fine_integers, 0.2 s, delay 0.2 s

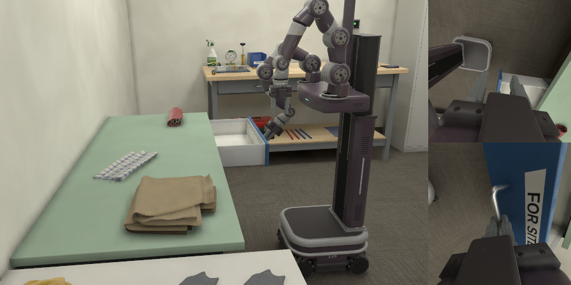R 310 -199 42, 64 0 -77, 77 1 64, 12. L 322 206 318, -1 1 -100, 100 -1 -1, 51. Base. Camera 745 1895 759, -6 -94 -32, -100 8 -2
31026,-19854,4168,18050,18274,6489,1183,32203,20619,31831,-22271,-22017,35,5064,0,0,0

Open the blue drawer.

27675,-19805,4110,18345,18271,6399,614,32148,20636,31871,-22279,-22025,26,5064,-2,1,0
